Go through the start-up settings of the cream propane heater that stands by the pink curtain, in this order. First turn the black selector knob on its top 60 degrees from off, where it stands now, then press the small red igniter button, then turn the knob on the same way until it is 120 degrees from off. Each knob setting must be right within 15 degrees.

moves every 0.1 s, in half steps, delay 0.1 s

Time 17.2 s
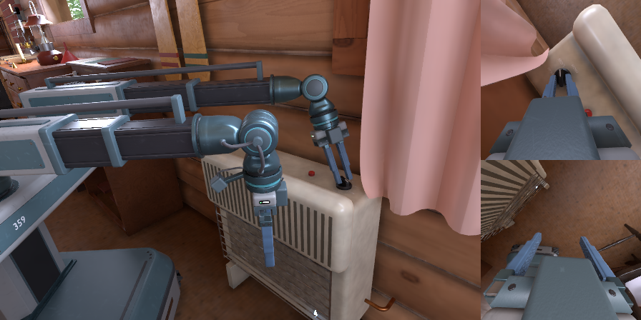C526 R503608368500600500495500400080e478545371 L556604420526593475404521480033e515545440

L494486513500498486500
L491480520498498478504
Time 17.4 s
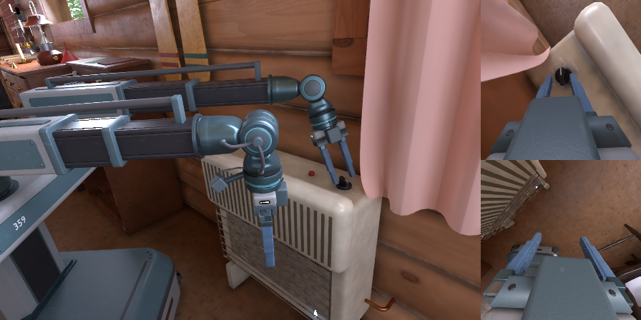C526 R503608368500600500495500400080e478545371 L556604420529593476405524479035e514545440

L484476525500494476500
L476476527500490478504
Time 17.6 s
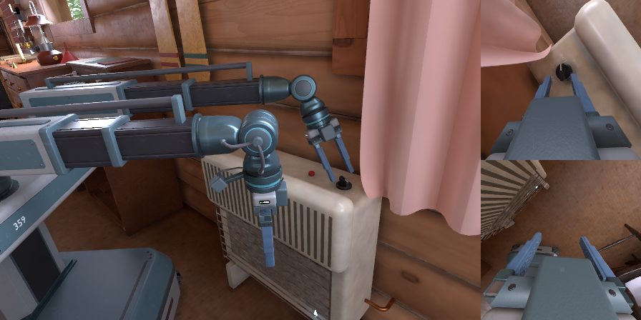C526 R503608368500600500495500400080e478545371 L555602423537590475408532478039e509545442

L470480515501490484500
L470484503502490487500
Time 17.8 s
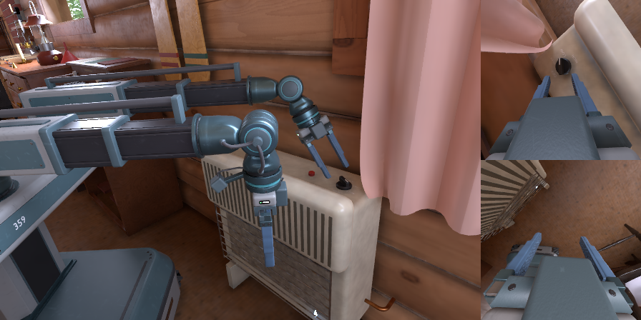C526 R503608368500600500495500400080e478545371 L552600425544587477411539475043e502545444

L481490497
L492494499
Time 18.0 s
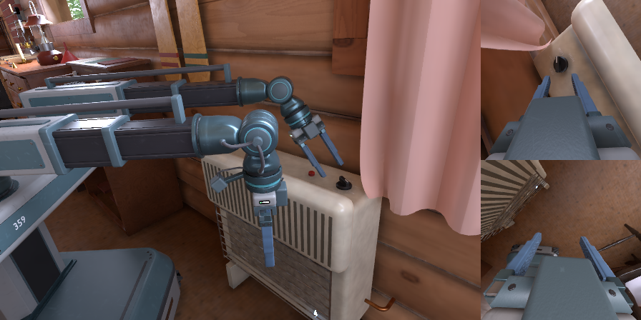C526 R503608368500600500495500400080e478545371 L549599425548585479414542472043e494545443

hold
hold
hold
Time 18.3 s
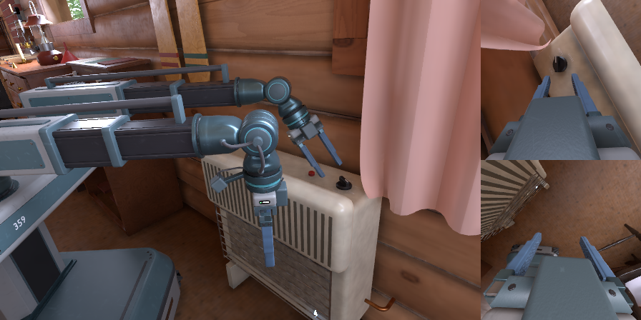C526 R503608368500600500495500400080e478545371 L549599425548585479414542472043e494545443

hold
R500488500e502492500 L500488500e500492500
R500474500e502476500 L500472500e500476500
R498456500e500462500 L498456500e498462500
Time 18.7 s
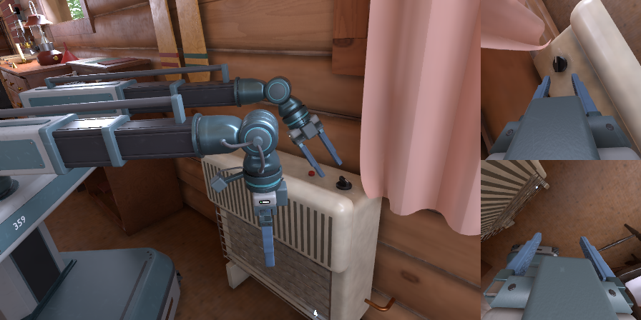C526 R503608368500600500495500400080e478545371 L549598425548585479414542472043e494545443

R498444500e500456500 L498444500e494456501
R498436500e500454500 L498434500e490454504
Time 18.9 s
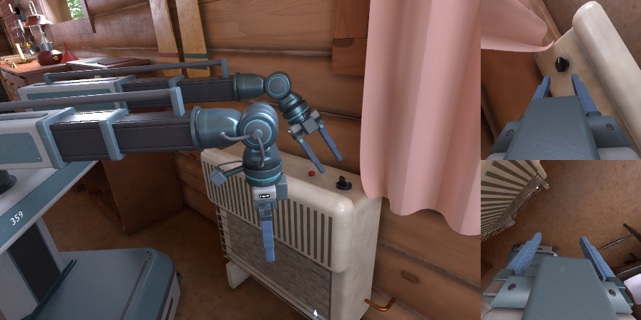C526 R503604368500600500495500400080e478541371 L549594425548585479414542472043e494541443

R498438500e500456500 L498438500e492456503
R498440500e500456500 L498442500e498456500
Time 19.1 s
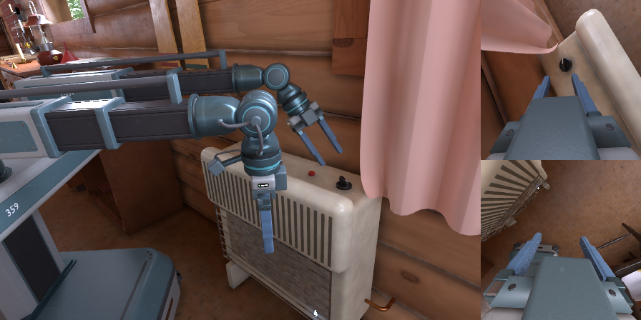C526 R503597368500600500495500400080e478533371 L549587425550584479415544472043e493533444

R500438500e502454500 L500444500e500454500
R500438500e502456500 L500444500e500456500
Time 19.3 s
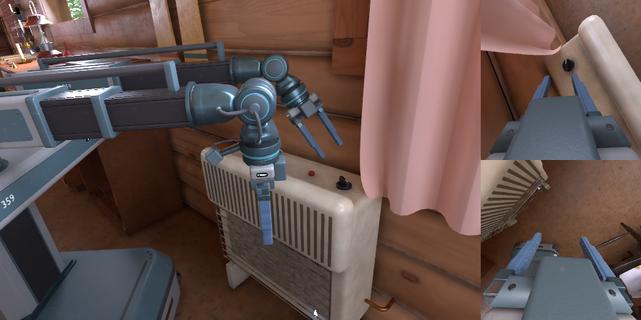C526 R503592368500600500495500400080e478528371 L549582425550584479414544472043e493528444

R498442500e500454500 L498446500e502454500
R498454500e500458500 L498458500e506458497
